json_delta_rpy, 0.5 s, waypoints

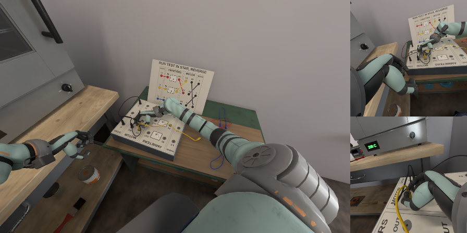R 516 -134 113, -37 77 -52, 90 44 1, 0, tips 15 30 90, 16 47 92, 5 37 62. L 430 47 225, -20 -43 -88, -91 42 0, 11, tips 14 -22 90, 14 -57 92, 6 -36 62. Base. Head -36 41. Camera 143 -49 612, 50 -44 -75, -57 -81 9

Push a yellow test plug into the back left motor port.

{"right": {"position": {"x": -0.5, "y": 2.4, "z": -10.0}, "rotation": {"roll": -0.1, "pitch": 0.0, "yaw": 0.0}, "thumb": {"thumb_x": 1.3, "thumb_y": 8.3, "thumb_z": -3.9}, "index": {"index_x": 1.6, "index_y": -8.2, "index_z": -3.3}, "middle": {"middle_x": 0.0, "middle_y": 0.1, "middle_z": -5.2}}, "left": {"position": {"x": 0.0, "y": 0.0, "z": -0.1}, "thumb": {"thumb_x": 0.4, "thumb_y": 0.4, "thumb_z": -0.3}, "index": {"index_x": -0.4, "index_y": 0.1, "index_z": 0.0}, "middle": {"middle_x": 0.0, "middle_y": 0.0, "middle_z": 0.1}}, "head": {"pan": 0.1, "tilt": 0.0}}
